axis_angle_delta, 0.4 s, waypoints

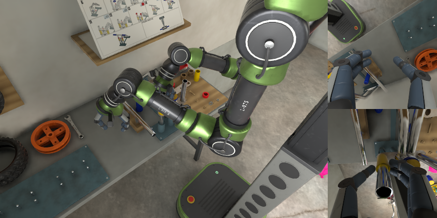R 400 181 208, 1 -2 -100, -5 -100 2, 30, tips 0 -24 145, 12 23 147, -12 23 147. L 420 414 233, 0 0 -100, 64 77 0, 49, tips 0 34 146, 12 -32 147, -12 -32 146. Base. Camera -62 656 960, 44 -46 -77, -69 -72 4

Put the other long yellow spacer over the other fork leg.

right position: 0.0 0.0 0.6; rotation: -0.65 0.73 -0.21 0.1; gripper: 3.5; thumb: 0.0 -0.2 0.0; index: 0.0 0.2 0.0; middle: 0.0 0.2 0.0
left position: 0.0 0.0 0.0; thumb: 0.0 0.0 0.0; index: 0.0 -0.1 0.0; middle: 0.0 0.0 0.0
base: 0.0 0.0 0.0
